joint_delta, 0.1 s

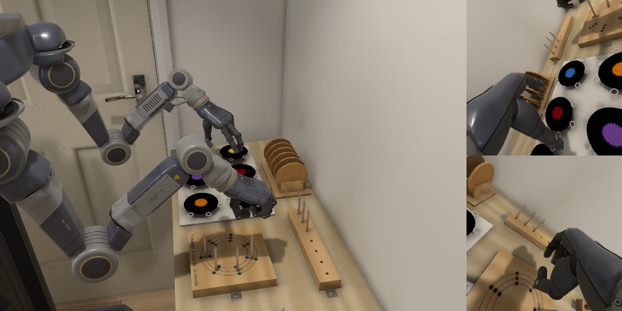R joints -10 25 -1 101 -7 -85 9, 547 -131 115, 8 0 -100, 100 0 8, 9, tips 17 30 106, 18 63 108, 6 44 74, -10 41 65, -21 39 59. L joints 32 27 -20 102 41 -90 -44, 515 209 130, 19 -1 -98, -69 71 -14, 96, tips 15 12 123, 23 -106 124, 6 -106 125, -10 -40 66, -21 -39 60. Torso joints 581. Base. Camera 402 -830 704, 12 86 -50, 99 -15 -3

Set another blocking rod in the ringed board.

R501575501381502548505501t500500500i500499500m500500500r500499500l500500500 Lt500500500i500500500r500500500l500500500 B500500500
